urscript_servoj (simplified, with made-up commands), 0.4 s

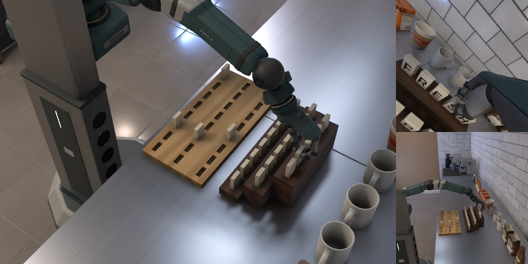R joints 95 63 44 35 -5, 0 -781 1007, -6 0 -100, -2 -100 0, 7, tips 16 35 124, 24 56 126, 7 57 125. Torso joints 685. Base. Camera -839 -1092 2099, 52 39 -76, 58 -81 -2
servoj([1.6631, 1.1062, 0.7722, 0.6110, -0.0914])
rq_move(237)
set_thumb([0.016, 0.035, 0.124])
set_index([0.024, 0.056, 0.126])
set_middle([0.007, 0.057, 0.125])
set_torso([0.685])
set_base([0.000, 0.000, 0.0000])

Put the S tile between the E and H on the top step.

servoj([1.6633, 1.1123, 0.7737, 0.6028, -0.0920])
rq_move(255)
set_thumb([0.016, 0.039, 0.123])
set_index([0.023, 0.053, 0.125])
set_middle([0.007, 0.055, 0.124])
set_base([0.000, 0.000, -0.0001])
